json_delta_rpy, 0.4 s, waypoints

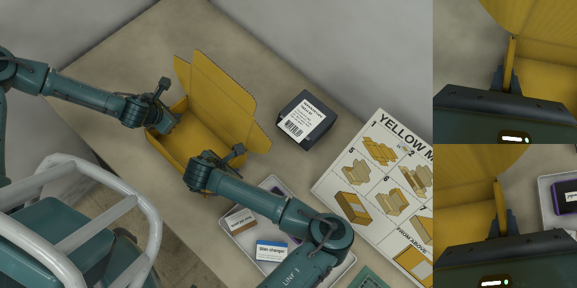R 461 -79 26, 51 -19 -84, -28 -96 4, 10. L 534 135 29, 56 -16 -81, -34 -94 -5, 11. Base. Camera 63 -200 1072, 39 17 -91, 46 -89 3

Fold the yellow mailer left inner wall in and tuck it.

{"right": {"position": {"x": 1.5, "y": -1.7, "z": -13.2}, "rotation": {"roll": -1.9, "pitch": -0.9, "yaw": -0.1}, "grip": 0.08}, "left": {"position": {"x": 2.2, "y": 1.8, "z": -18.3}, "rotation": {"roll": 1.1, "pitch": 0.1, "yaw": 1.0}, "grip": 0.23}, "base": {"forward": 0.0, "left": 0.1, "turn_left": 0.0}}
